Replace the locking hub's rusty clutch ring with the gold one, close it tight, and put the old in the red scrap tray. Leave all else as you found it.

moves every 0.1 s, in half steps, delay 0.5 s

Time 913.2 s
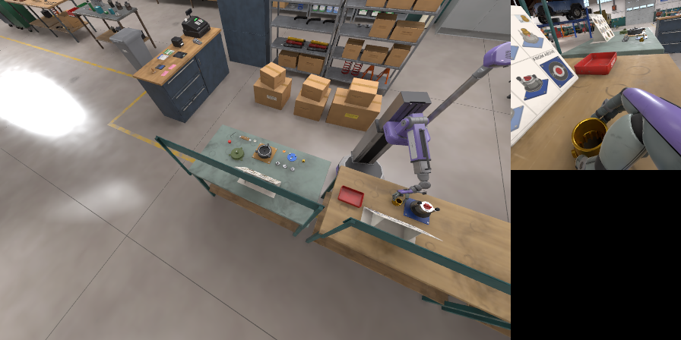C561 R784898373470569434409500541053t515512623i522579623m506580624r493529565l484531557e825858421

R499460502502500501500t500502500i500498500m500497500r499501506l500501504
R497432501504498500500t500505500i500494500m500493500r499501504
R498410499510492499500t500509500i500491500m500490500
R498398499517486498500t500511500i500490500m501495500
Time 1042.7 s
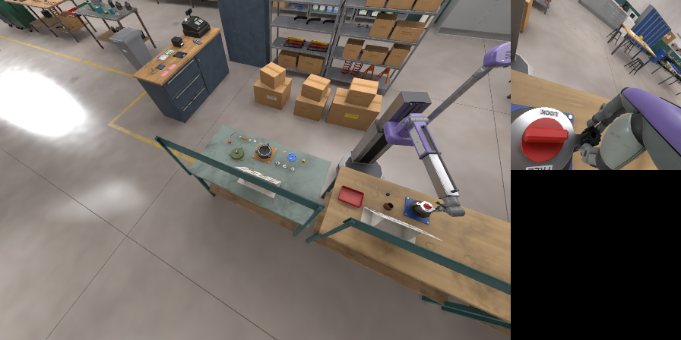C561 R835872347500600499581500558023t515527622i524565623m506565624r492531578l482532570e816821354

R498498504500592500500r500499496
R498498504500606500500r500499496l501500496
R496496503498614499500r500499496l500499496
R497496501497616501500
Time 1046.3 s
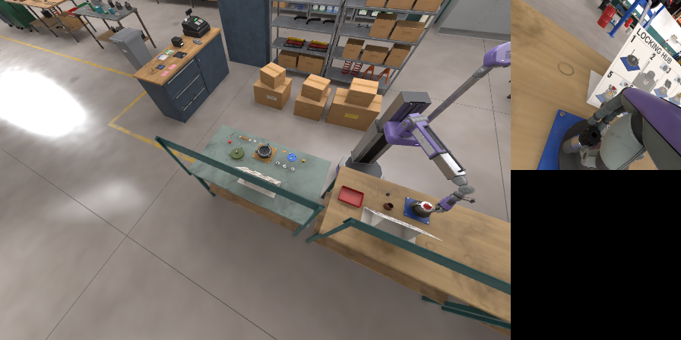C561 R835872347500600502438501422031t515524622i524571623m507570623r492530572l482531564e846821395

R497498501499384497500l500501502
R498498499500384496500
R498496499500382496500
R497496501501384498500
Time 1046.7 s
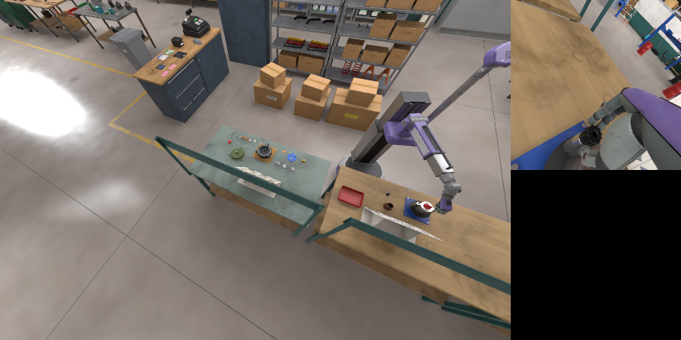C561 R835872348499600501514501401031t515524622i524571623m507570623r491531577l482531568e827821399

R497496501501384498500
R499498502503388499500t500502500i499494500m500497500
R499498502503398499500t500505500i499491500m500494500
R499496502503416499500t500505500i500491499m500494500
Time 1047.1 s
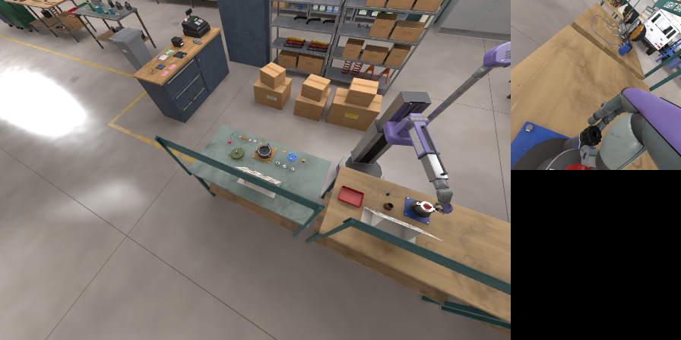C561 R835872348498600500577501436031t515524622i524571623m507570623r492531578l482532570e813821385

R499496502503450499500t500505500i500497500m500494500
Rt500503499i500496500m500497499
Rt500510497i499493499m499495498r500499497l501500498
Rt501517494i498490498m499491496r500499496l502499496
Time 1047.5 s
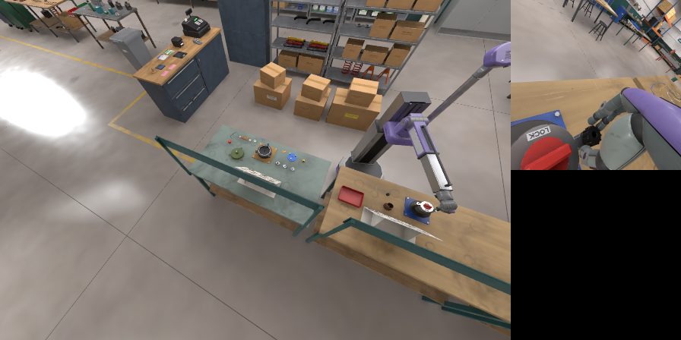C561 R835872347499600499597501524030t515525622i524570624m507570623r492531578l482532570e811821363

R497496501500504500500t501519494i498490498m499490496r500499496
R497496501500532500500t501519493i498489497m500489496r500499496l502499496
R497496501500566500500m500490496r500499496l502500496
R498498504500592500500i498488497r500499496l501499496
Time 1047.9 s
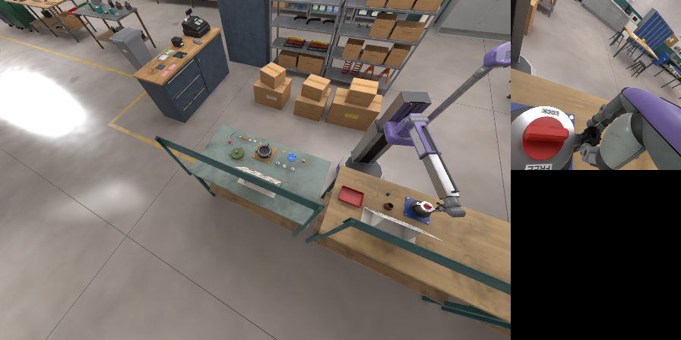C561 R835872347500600500581500559022t516527623i524564623m507565624r492531578l482532570e816821354

R498498504498606499500t503518494r500499496l501499496
R499496502498614499500r500499496l500499496
R499496502497618501500r500499496
R498498504499616502500r500499496l500501498
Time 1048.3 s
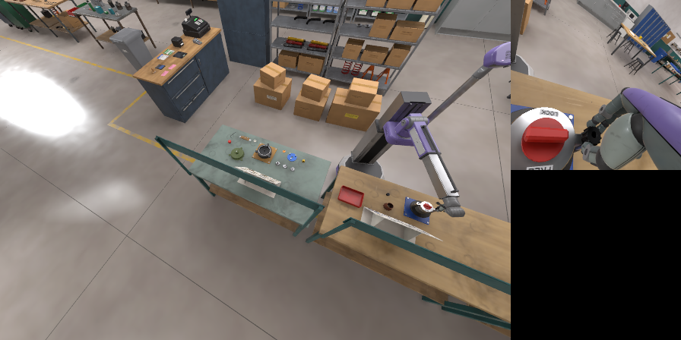C561 R835872347500600500586500551019t515529622i524564623m506564623r492530574l483531566e815821355

R498498504497614501500r500500496
R498498504497614501500
R498498504497614501500r500500497l501501499
R498498504497614501500
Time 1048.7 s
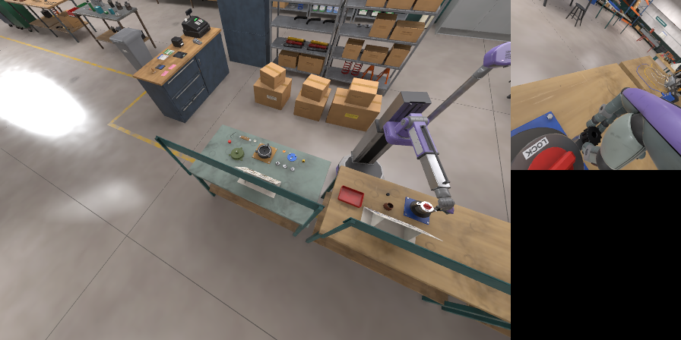C561 R835872347500600501598500481019t514529622i524563623m506564623r492529570l484530560e810821374

R498498504499616502500
R498498504499616502500
R499498502498614504500r499501498
R499498502500616504500
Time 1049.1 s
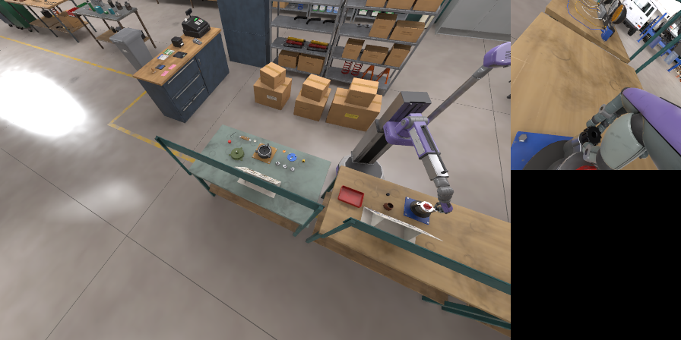C561 R835872347500600501561501420019t515529622i524563623m506564623r492528566l483530558e819821394

R499496502501616503500
R499496502501616503500
R499498502501616503500
R499498502503616504500
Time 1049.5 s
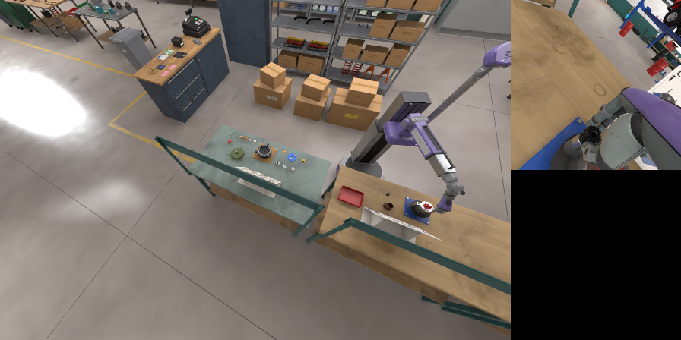C561 R835872347502600501472501404019t515530622i524564623m506564623r492528565l484531557e836821400

R499496502504612502500t502514496i498491498m500493498r500500499
R499496502502602501500t501505499i499497500m500498500l500500501
R499496502502584501500t500499500i500501500m500501500r499500500l499500500
R498498504502548501500r499500500l501500500
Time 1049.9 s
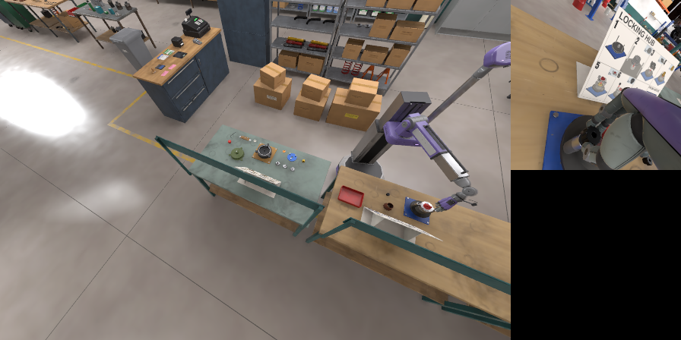C561 R835872347502600500415501447019t515529622i524563623m506564623r492529564l483531556e853821388

R499498502503510499500t501500500i500501500r500500499l501500500
R499498502503468499500t501500500i500501500m500501500r501500500l501500500
R499498502500436500500t501498500i500503500m500503500
R498498504500410500500t501496499i500506499m500506499r500500503l500500502
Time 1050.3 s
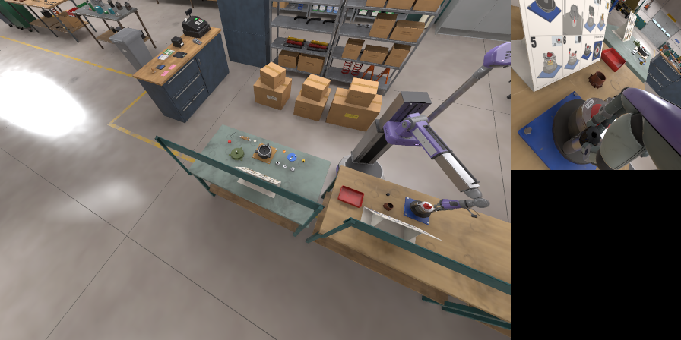C561 R835872347500600499403501525020t515529622i524563623m506564623r492529564l483531556e857821367

R498498504500392500500t500496499r499499505l500500508
R498496504498386499500t500499500m500502500r499501509l499500510
R500496504498384499500i499501500l500500505
R498496504498384499500l500500505
